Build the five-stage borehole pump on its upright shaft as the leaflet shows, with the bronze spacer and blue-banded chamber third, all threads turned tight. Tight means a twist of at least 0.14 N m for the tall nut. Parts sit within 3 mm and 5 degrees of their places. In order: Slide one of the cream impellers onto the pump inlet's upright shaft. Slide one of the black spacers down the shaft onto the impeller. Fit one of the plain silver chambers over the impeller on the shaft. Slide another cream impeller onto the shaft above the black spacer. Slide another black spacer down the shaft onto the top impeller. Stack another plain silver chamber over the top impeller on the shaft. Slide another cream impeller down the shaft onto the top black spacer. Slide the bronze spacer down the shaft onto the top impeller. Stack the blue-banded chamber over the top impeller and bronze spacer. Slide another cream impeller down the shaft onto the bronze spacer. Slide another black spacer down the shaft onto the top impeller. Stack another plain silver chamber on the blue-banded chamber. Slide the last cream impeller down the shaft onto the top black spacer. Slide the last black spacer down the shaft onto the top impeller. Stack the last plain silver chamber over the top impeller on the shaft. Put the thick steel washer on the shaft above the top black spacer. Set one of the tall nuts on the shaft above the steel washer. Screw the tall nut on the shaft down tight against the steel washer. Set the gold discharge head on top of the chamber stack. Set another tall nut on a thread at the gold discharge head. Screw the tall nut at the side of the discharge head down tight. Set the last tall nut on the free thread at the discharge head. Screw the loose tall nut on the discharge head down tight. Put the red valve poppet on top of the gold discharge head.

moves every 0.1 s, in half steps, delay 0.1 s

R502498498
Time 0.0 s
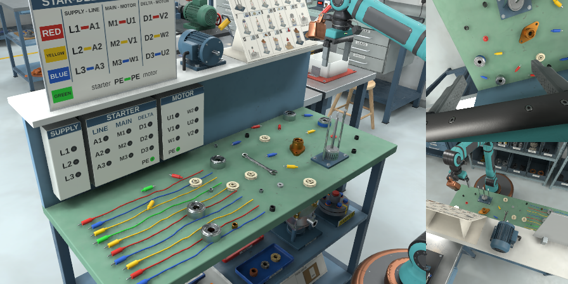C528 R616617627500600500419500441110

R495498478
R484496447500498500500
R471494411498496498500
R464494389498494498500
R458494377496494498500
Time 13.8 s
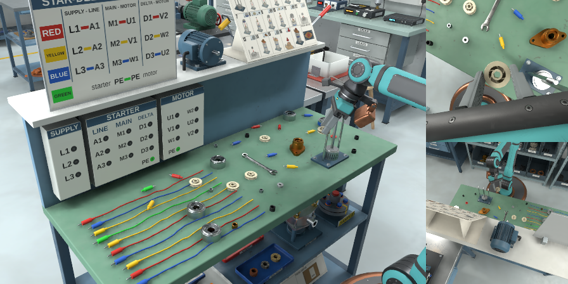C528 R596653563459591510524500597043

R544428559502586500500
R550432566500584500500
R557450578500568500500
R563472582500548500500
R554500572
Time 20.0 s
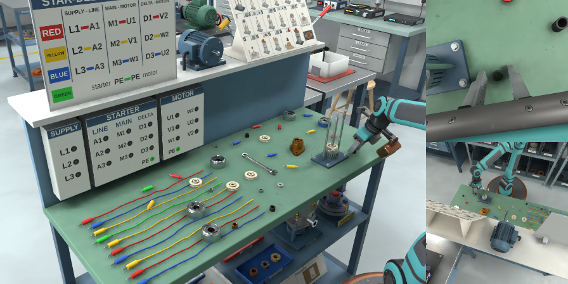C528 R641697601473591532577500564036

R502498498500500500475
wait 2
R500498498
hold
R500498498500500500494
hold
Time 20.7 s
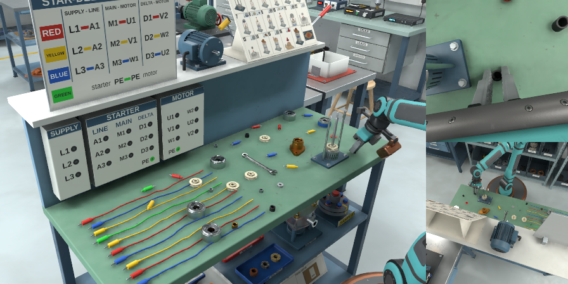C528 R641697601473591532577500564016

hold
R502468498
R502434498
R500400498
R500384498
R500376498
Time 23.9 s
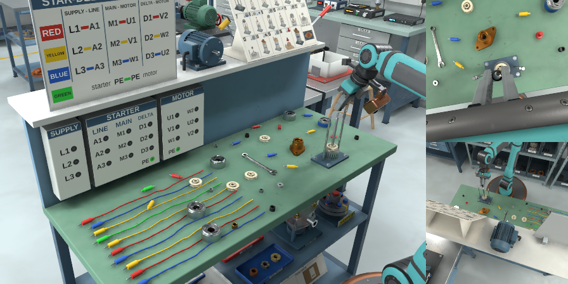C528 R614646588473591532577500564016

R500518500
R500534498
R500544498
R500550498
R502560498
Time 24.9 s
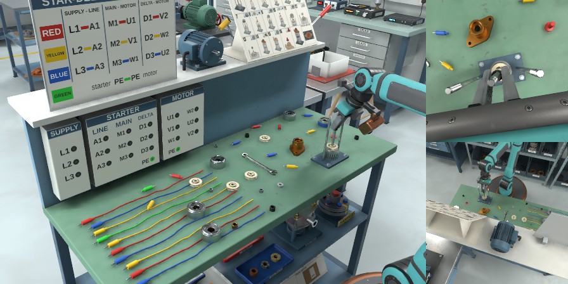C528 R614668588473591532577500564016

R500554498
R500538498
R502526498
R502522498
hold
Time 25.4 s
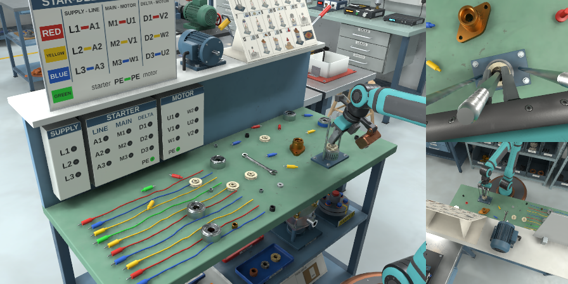C528 R614681588473591532577500564016

R500506498
hold
hold
hold
R502500498500500500510
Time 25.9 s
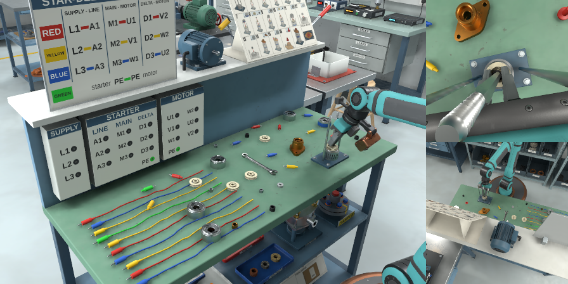C528 R614682588473591532577500564016

R502500498500500500507
hold
hold
R510492486
R529484467
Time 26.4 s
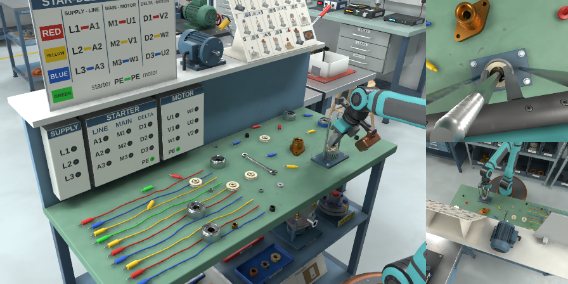C528 R614682588473591532577500564023

R557478462
R581478479
R594484513
R598492549
R596496575
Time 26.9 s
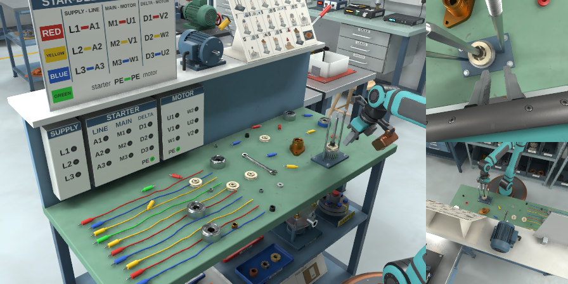C528 R629678585472591532577500564023

R591498591
R569500600500502498507
R534502611
R490504616500500498510
R454504613
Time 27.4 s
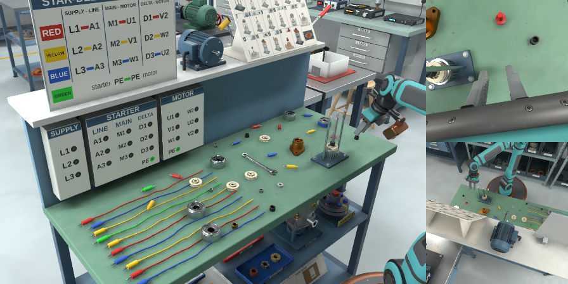C528 R643678606473591532577500564038

R431502604502500500507
R421502597
R419500597502502502507
R417502597
R417502597502500500507
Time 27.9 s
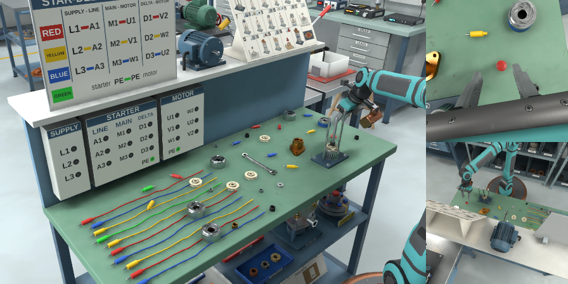C528 R628679630473591532577500564051

R417502597
R417502597502500502507
R417502597
R417502595500500502507
R419502593
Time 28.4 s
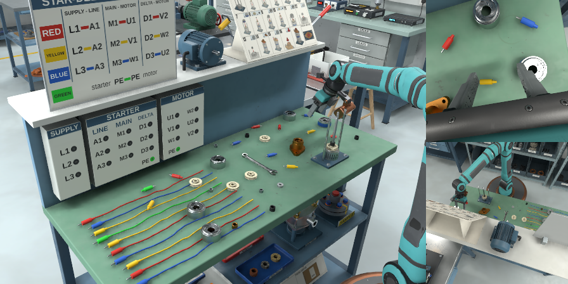C528 R609681653473591532577500564073

R425506588
R436514574
R446518560
R456522549
R469518535
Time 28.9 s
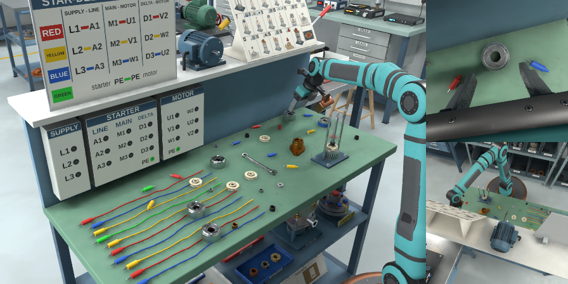C528 R594684671473591532577500564072

R481512519502500500500
hold
hold
hold
R498516498
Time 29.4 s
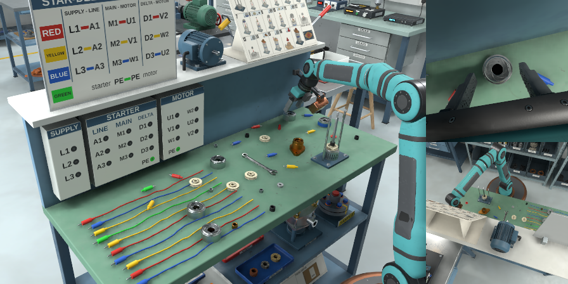C528 R591686675473591532577500564072

R498532498
R498540498
R498534498
R498528496
R498522498
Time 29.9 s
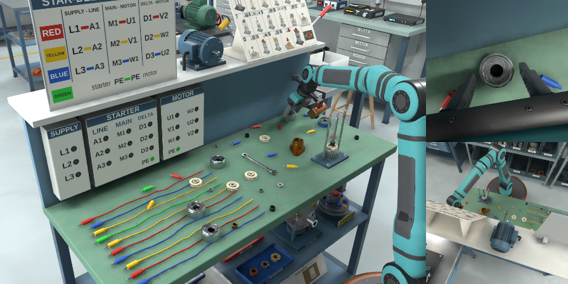C528 R591693675473591532577500564072

R500512498
hold
hold
R500496496500500500479
hold
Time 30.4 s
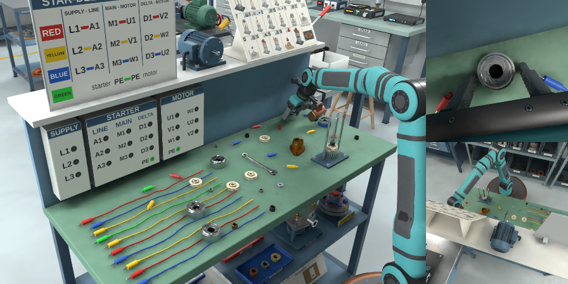C528 R591696675473591532577500564072

R500498498
hold
hold
R500498498502500500492
hold
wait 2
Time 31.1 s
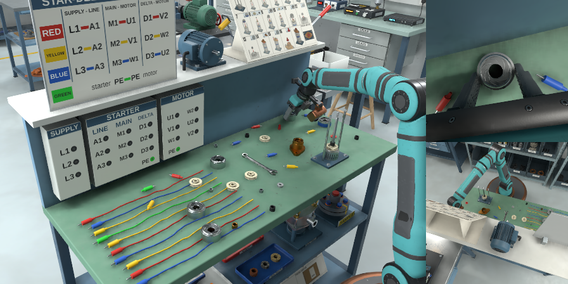C528 R591696675473590533577500564057

R513468482500500500504
R525438465
R536406443
R538398427
R533402413
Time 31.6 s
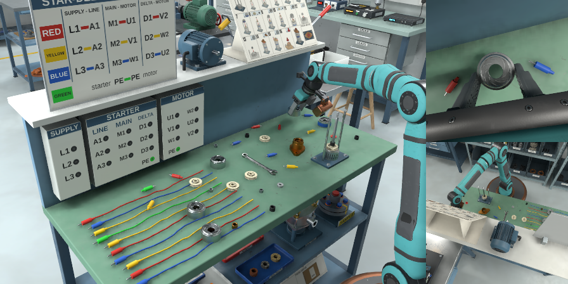C528 R595685669473590533577500564057

R529408401
R524414393
R522418391
R522420389
R522418391
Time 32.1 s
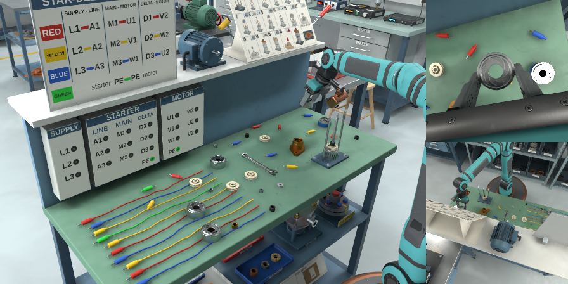C528 R601666646473590533577500564057

R522418389
R522418389
R524420389
R526426387
R528440381
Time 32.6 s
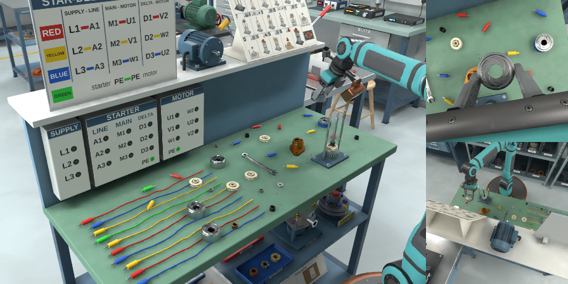C528 R606648621473590533577500564057

R530456375
R532476371
R532492377
R527508399
R520516427
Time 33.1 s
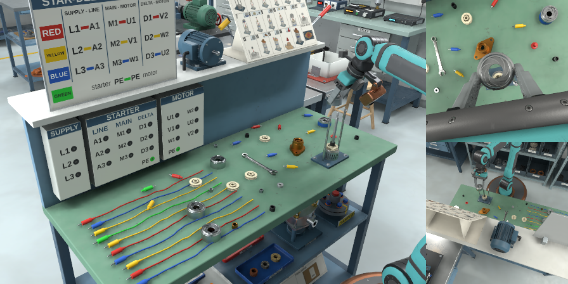C528 R613642594473590533577500564057

R513514458
R507506482
hold
hold
R500498498
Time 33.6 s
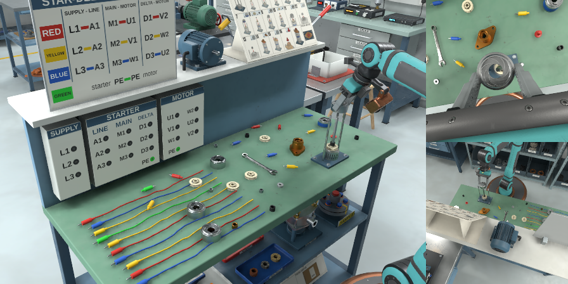C528 R615644587473591533577500564057

R500504498
R500518498
R502536500
R502548498
R502554498
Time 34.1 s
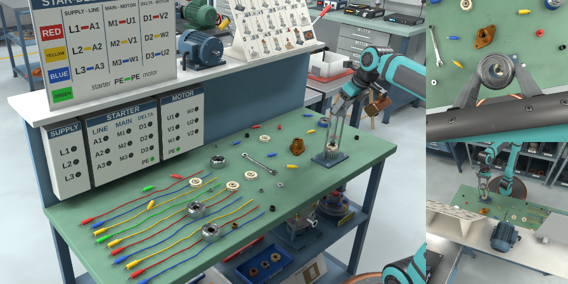C528 R615649587473591533577500564057

R502566498
R502578498
R502590498
R502592498
R500590498
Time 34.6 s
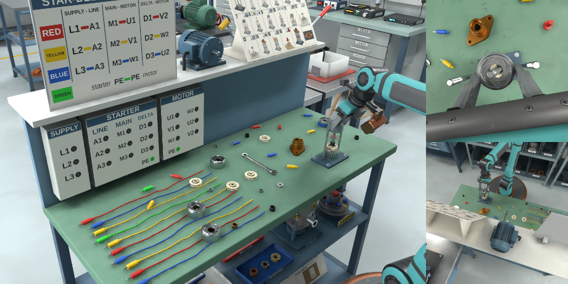C528 R615666587473590533577500564057

R500582496
R502564496
R502544498
R502530498
R502524498
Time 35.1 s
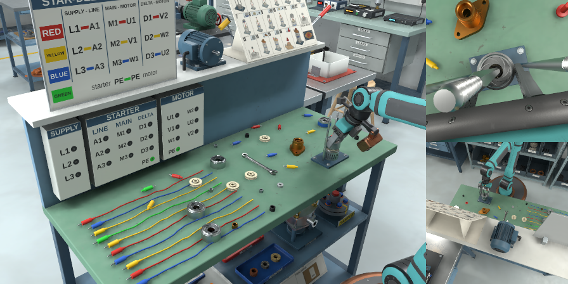C528 R615682587473590533577500564057

R502514498
hold
hold
R500500498500500500510
R500500498500500500504
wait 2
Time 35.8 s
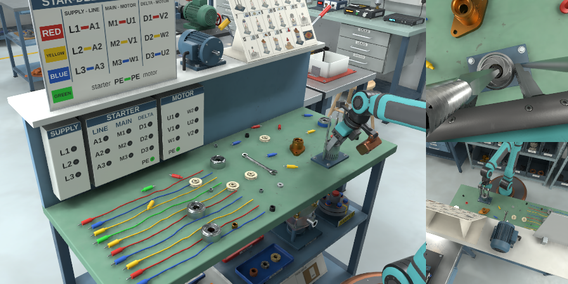C528 R615685587473591533577500564061

hold
hold
R504496494
R521490477
R540484453
R556478432
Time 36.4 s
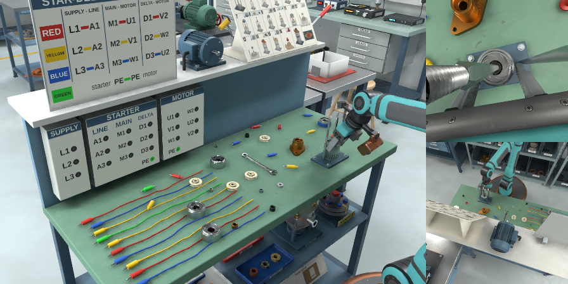C528 R617684585473591532577500564061

R557476424502498500500
R521480423500490500500
R474486427500482500500
R424490441500474500500
R393496454500470500500
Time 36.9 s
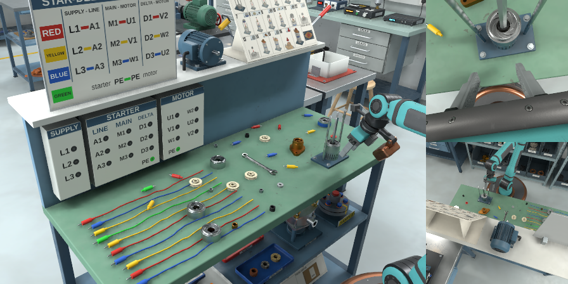C528 R620680568470590531572500569061

R377498464498468500500
R371500466498466500500
R369500466498466500500
R369500464500466502500
R369500464500466502500
